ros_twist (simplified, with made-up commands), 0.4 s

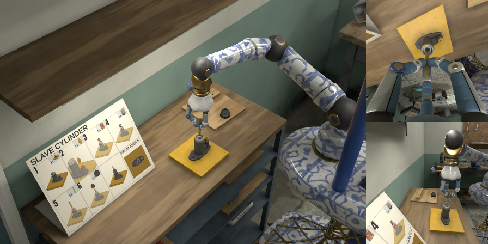R 437 332 175, -1 1 -100, -75 -66 0, 4, tips 0 -10 146, 10 5 146, -7 4 146. Camera -471 1300 1381, 53 -52 -67, -70 -72 0

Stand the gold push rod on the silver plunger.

twist: {linear: {x: 0.003, y: -0.002, z: -0.067}, angular: {x: 0.02, y: -0.03, z: 0.00}}
gripper: {position: 0.000}
thumb: {thumb_x: 0.000, thumb_y: 0.000, thumb_z: 0.000}
index: {index_x: 0.000, index_y: 0.000, index_z: 0.000}
middle: {middle_x: 0.000, middle_y: 0.000, middle_z: 0.000}
